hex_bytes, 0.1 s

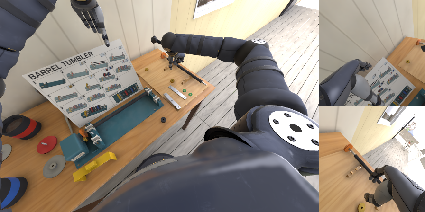R 91 450 584, -1 100 -1, 57 1 82, 38, tips 15 20 124, 23 74 125, 6 73 126, -10 40 66, -21 39 60. L -215 208 449, 0 100 0, 43 0 -90, 96, tips 15 12 123, 21 -106 124, 4 -106 125, -13 -107 122, -28 -104 102. Base. Camera 1388, 0 85 52, 100 0 0

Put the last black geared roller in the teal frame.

7E092A8278028078E298D800800800800800800800800800800800800800800800800800800800800800000800800800800800800800800800800800800800800800800800800
